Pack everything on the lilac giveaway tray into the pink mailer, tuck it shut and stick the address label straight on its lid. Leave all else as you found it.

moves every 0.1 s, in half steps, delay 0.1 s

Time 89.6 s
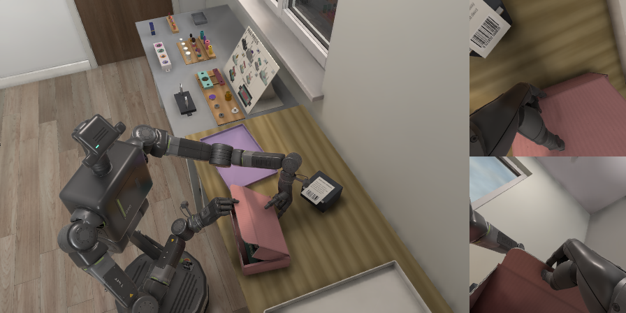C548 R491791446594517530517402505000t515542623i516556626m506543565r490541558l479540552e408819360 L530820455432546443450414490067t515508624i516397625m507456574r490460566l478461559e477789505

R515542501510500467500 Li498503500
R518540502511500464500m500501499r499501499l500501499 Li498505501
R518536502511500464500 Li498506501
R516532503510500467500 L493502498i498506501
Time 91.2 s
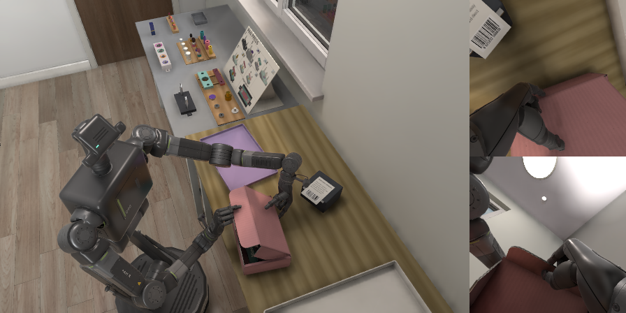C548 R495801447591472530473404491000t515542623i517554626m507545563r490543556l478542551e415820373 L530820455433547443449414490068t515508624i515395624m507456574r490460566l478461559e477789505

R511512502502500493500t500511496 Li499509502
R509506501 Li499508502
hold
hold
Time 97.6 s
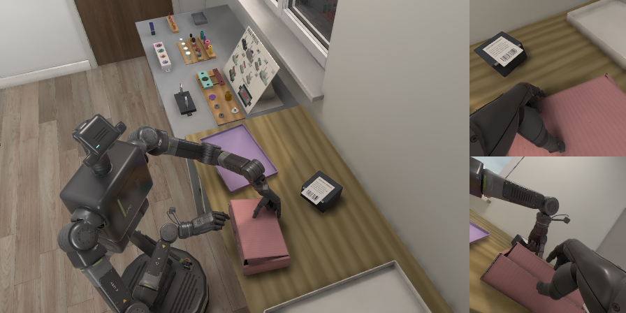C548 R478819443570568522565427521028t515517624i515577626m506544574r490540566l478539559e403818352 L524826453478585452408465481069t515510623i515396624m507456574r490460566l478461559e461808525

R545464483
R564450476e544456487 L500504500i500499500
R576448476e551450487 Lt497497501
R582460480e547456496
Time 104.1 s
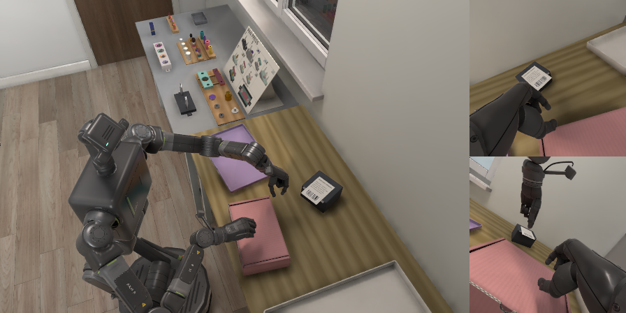C548 R505813431548583527579445528018t515524624i515570625m506543575r490540566l479539560e431793338 L535805467499593463406487468011t515472625i515435625m506456575r490460566l478461559e463796526

R487498473500508500500 L497496465500506500500e509492484 B502500515
R490498478 L497496472500506500500 B502500513
R492498484500504500500 L499498477 B501500510
R494498487 L497498484500504500500 B501501508
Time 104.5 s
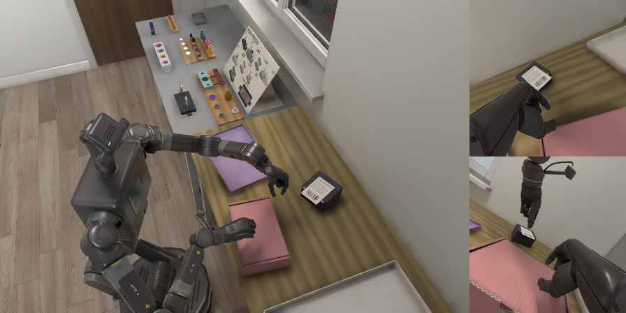C548 R504813431548583527579445528018t515524624i515570625m506543575r490540566l479539560e433793337 L535805467499593463406486468011t515472625i515435625m506456575r490460566l478461559e462795525

L497498491
R497498499
hold
hold
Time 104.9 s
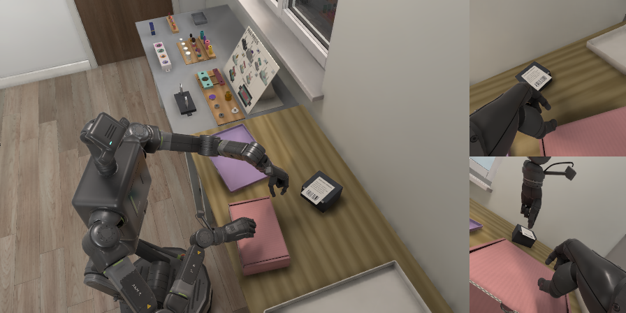C548 R504813431548583528579445528018t515524624i515570625m506543575r490540566l479539560e433793337 L535805467499593463406486468011t515472625i515435625m506456575r490460566l478461559e462795526

R509494484499496515500 L514506497507494489500
R521490469498492530500 L528514497516488478500
R529486461498488539500 L537520496520484472500
R527488461498488539500 L537520496520484472500
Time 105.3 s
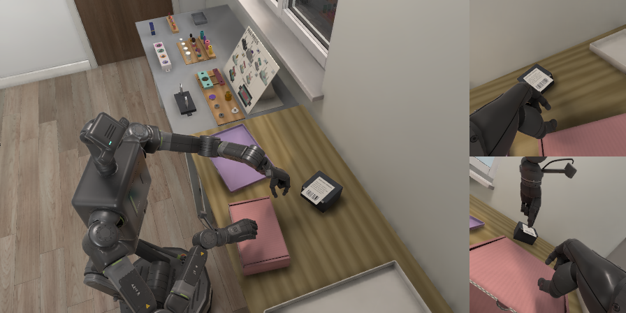C548 R507813427536589528584456531018t515524624i515570625m506543575r490540566l479539560e435784334 L539807467509595470407497463011t515472625i515435625m506456575r490460566l478461559e462796524

R528486463500488538500 L535520497520484472500
R526486466500488538500 L535520498521484469500
R528488465501488540500 L535520498521484469500
R527488468499488540500 L535520498520484472500
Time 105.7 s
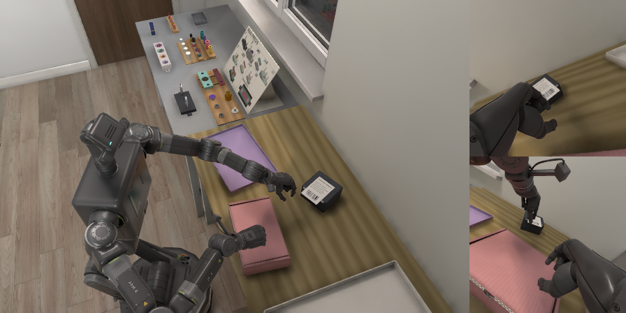C548 R512811419509595529590479538018t515524624i515570625m506543575r490540566l479539560e439772333 L548812467530594486413521455011t515472625i515435625m506456575r490460566l478461559e462798519

R527490468498488539500e531468523 L534520499520484472500
R525488468500486538500e533476529 L532520500520486472500
R527490468500486538500 L528520501522486471500
R526490470500488538500 L528520501520484472500
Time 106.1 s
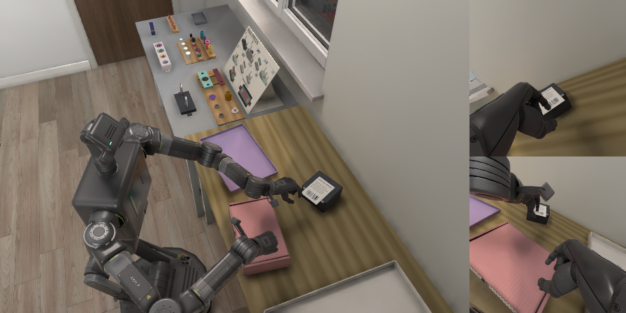C548 R517809412481594529589504546018t515524624i515570625m506543575r490540566l479539560e445767338 L556816467548588503424543451011t515472625i515435625m506456575r490460566l478461559e463799513

R526492470498488539500 L530528507519484470500
R526490470498488539500 L532532512519484470500
R524492471499488534500 L527534518520486472500
R521492476500490530500 L521528518517488475500
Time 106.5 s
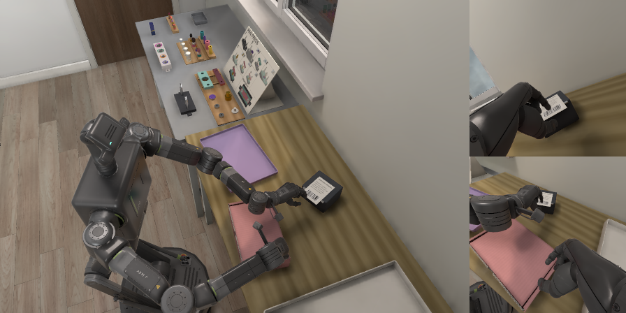C548 R521808406455585525580526554018t515524624i515570625m506543575r490540566l479539560e454765350 L563821469563575520440563451011t515472625i515435625m506456575r490460566l478461559e462800504

R513494483499494522500 L518526521511492483500
R507494489498496513500 L518522521
L512514517
hold
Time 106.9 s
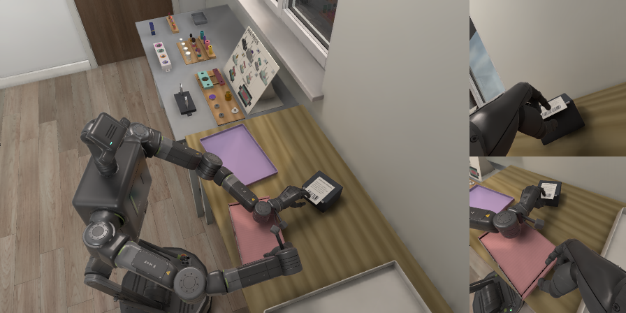C548 R524807402442578523573537557018t515524624i515570625m506543575r490540566l479539560e459764359 L567827473568567528449572453011t515472625i515435625m506456575r490460566l478461559e462800500

hold
L496496501500498500500
R498498501500500500500
hold
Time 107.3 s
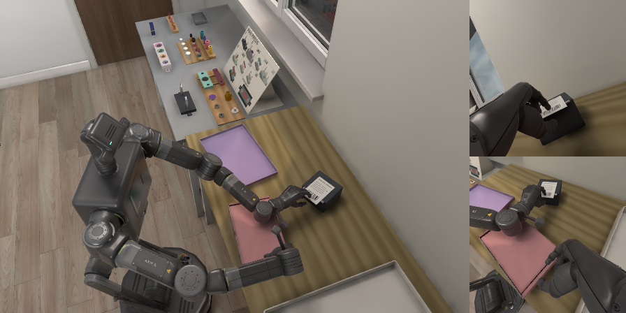C548 R524807402442579523573537557018t515524624i515570625m506543575r490540566l479539560e459763359 L567827473568567529449572452011t515472625i515435625m506456575r490460566l478461559e462800500

hold
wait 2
R497498503
R496496506 L498498505
hold
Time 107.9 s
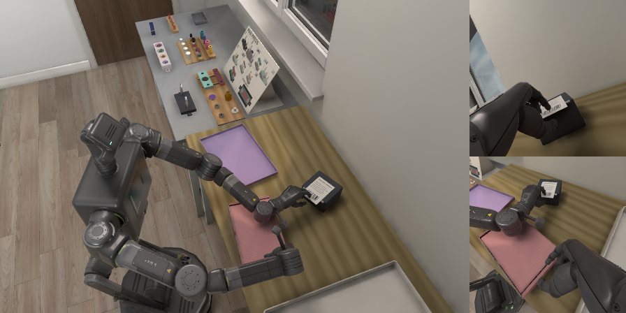C548 R524807402442578523573537557018t515524624i515570625m506543575r490540566l479539560e459764359 L567827473568567529449572452011t515472625i515435625m506456575r490460566l478461559e462800500

hold
hold
L505500509t500497500i500502500
L512500517t499495500i500505500
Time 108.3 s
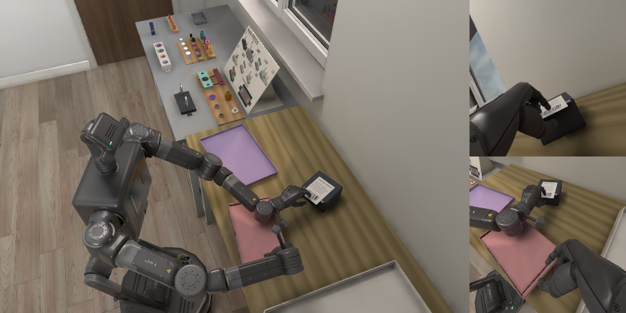C548 R524806402442578523573537557018t515524624i515570625m506543575r490540566l479539560e459763359 L568827474568567529449572452011t515471625i515435625m506456575r490460566l478461559e462800500

L519500523t499495500
R497498503 L518502521500502500500t500495500i501505500
Lt500495500i500505500
L503498508t500495500i500505500
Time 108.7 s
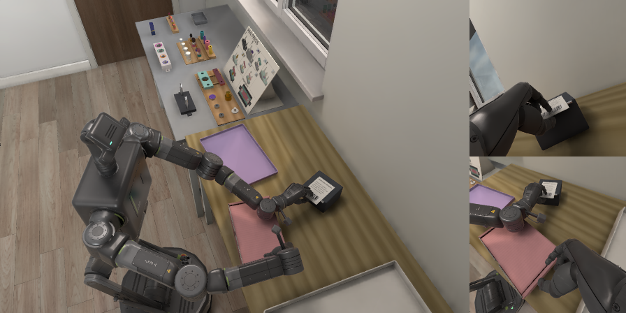C548 R524807403442578523573537557018t515524624i515570625m506543575r490540566l479539560e459764359 L571828478568567529449572453001t515465625i516441626m506456575r490460566l478461559e463799500

Lt500495500
L499496503t501497499i501503499
Lt501493497i501507497m501500498r500499498l501500499
Lt501490496i502511496m501500497r500500497l501500497
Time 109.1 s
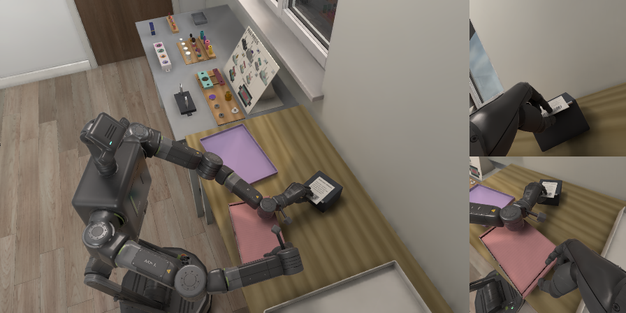C548 R524806402442578523573537557018t515524624i515570625m506543575r490540566l479539560e459764359 L572828478568567529449572453000t515462624i516443625m506456574r490460566l479461559e463799500

Lt501490496i502511496r500500497
L496496501i502511496m500500497r500500497l501500497
L496486501t500493498m500500497r500500497l501500498
L496474501i502512496m500500497r500500497l500500498
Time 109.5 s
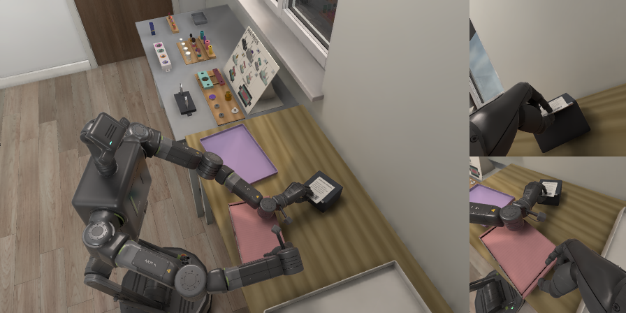C548 R524807403442578523573537557018t515524624i515570625m506543575r490540566l479539560e459764359 L572827478569567529449572453000t516458623i516444625m507456570r490460562l479461555e463799500

L496462499t500496499m500500497r500500497l500500498
L492452496t500495498m500500497l500500498e510486516
L487436492t500493498m500500497r500499497l500499498e511482520
L484426491m500500497e512478517
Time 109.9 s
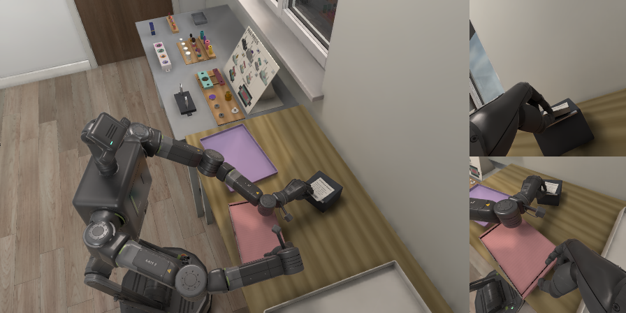C548 R524807403442578523573537557018t515524624i515570625m506543575r490540566l479539560e459764359 L571818477568567528449572453000t515459623i517448624m507456567r491460559l479461553e465797504

L487426492i501507497m500500497l500499499
L490442495t501492497r499499499l500499499
L493466498m500499498
L496484499
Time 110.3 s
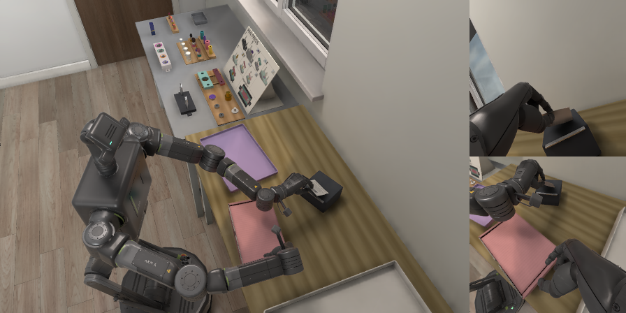C548 R524807403442578523573537557018t515524624i515570625m506543575r490540566l479539560e459764359 L569807475568567528449572453000t515458623i517448624m507456564r490459557l478459551e466793506

Li501508497r500498499l500499499
hold
hold
R498500507 L475496489499504496500
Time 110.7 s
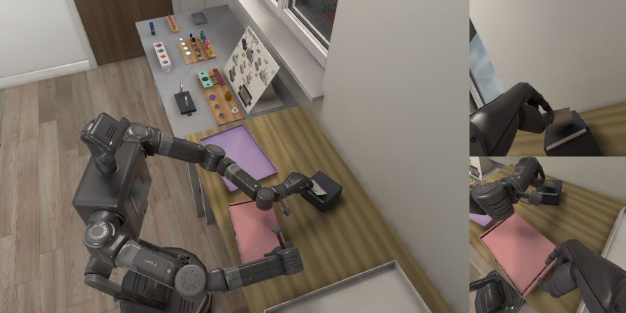C548 R524807403442578523573537557018t515524624i515570625m506543575r490540566l479539560e459764359 L569806475568567528449572453000t515458623i517448624m507455563r490457556l478458551e466793506

R500500513 L452494476498510494500
R501502521 L424492465499514492500
R501502523 L409492457499516492500e481530536
R503504527 L401492451499518490500e480530534
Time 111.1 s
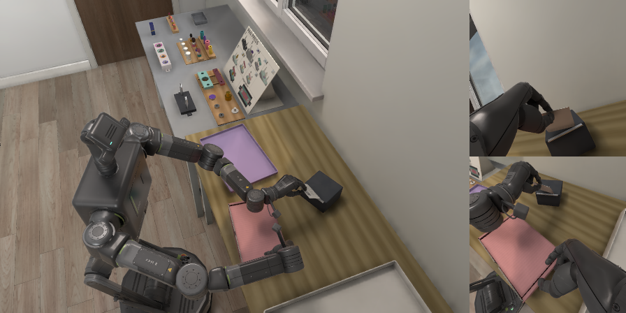C548 R525807406442578523573537557018t515524624i515570625m506543575r490540566l479539560e460764361 L556805468574564522448574457000t515458623i517448624m507455563r490457556l478458551e463799513

R503506527 L400492450499520490500e480528528
R504506530 L400498450499520490500e477530520
R505506532 L402502449499520490500e477528512
R507506533 L405506450499518490500e479528507
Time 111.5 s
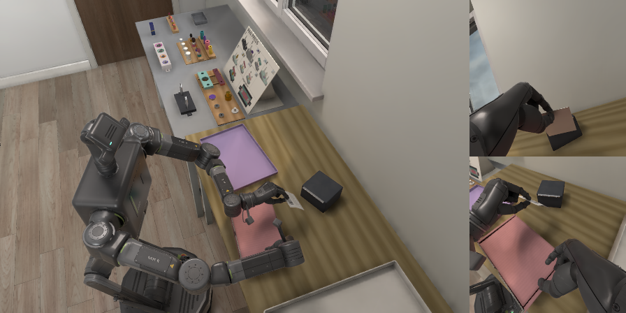C548 R526809411442578523573537557018t515524624i515570625m506543575r490540566l479539560e462765366 L537805458580559511448577463000t515458623i517448624m507455563r490457556l478458551e458805518

R505506532 L407510451499518490500e480526503
R503506528 L408514453499518490500e478528499
R502504525 L410516453499518490500e478526497
R503504520 L410518453499518492500e478528493
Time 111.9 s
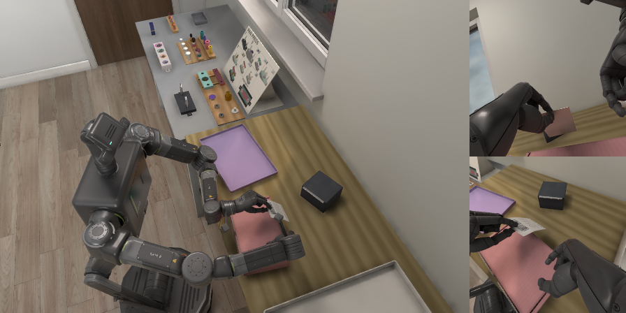C548 R527810417442578523573537557018t515524624i515570625m506543575r490540566l479539560e463765371 L519807447585553500450580469000t515458623i517448624m507455563r490457556l478458551e454810518

R501502516 L415518455497516492500t502493498e482524489
R501502515 L431514464498514494500
R500500513 L449510473498510494500
R501500508 L473504488
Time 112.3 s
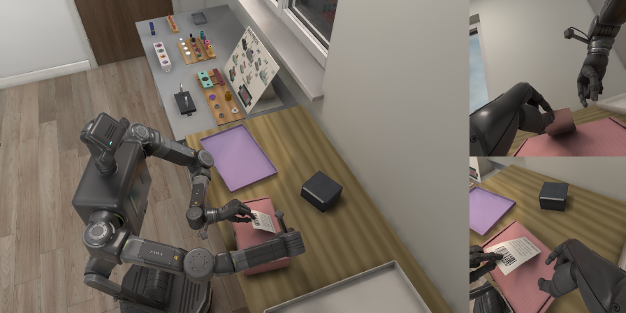C548 R528811420442578523573537557018t515524624i515570625m506543575r490540566l479539560e464765374 L505810440587549491450582473000t515459623i517448624m507455563r490457556l478458551e451814516

L488500496499502498500
hold
hold
hold
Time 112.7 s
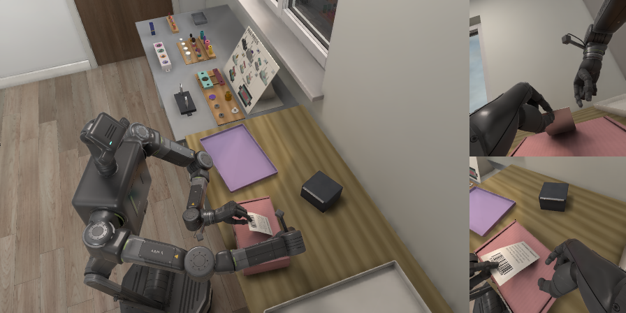C548 R528811420442578523573537557018t515524624i515570625m506543575r490540566l479539560e464765374 L504810439587548490451583473000t515459623i517448624m507455563r490457556l478458551e450815516

R491500524 L510496503500502500500
R487504549 L518498504
R482512572 L510508505
R482520578e503510522 L492520503
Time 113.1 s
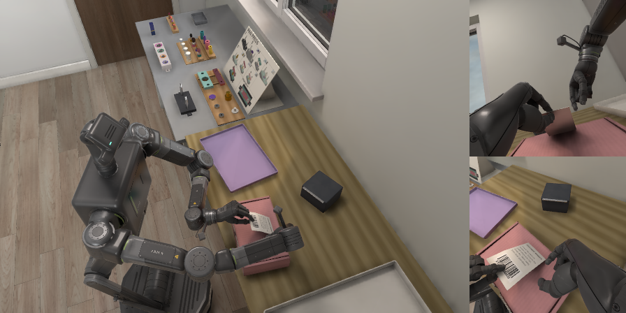C548 R527813428442578523573537557018t515524624i515570625m506543575r490540566l479539560e464767376 L507811439587548490451583473000t515459623i517448624m507455563r490457556l478458551e450814517

R480532570e503514520 L481530500
R480542553 L478532499
R482542534 L482534498
R487536519 L486532496
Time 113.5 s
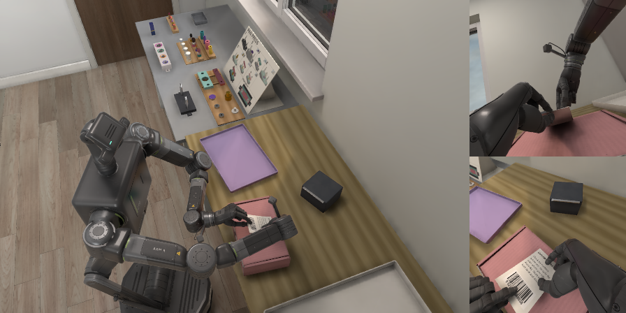C548 R523820439442578523573537557018t515524624i515570625m506543575r490540566l479539560e464770379 L503817439587548490451583473000t515459623i517448624m507455563r490457556l478458551e447817517

R491530510 L490520497
R493524504
R496514501
Ri499501501
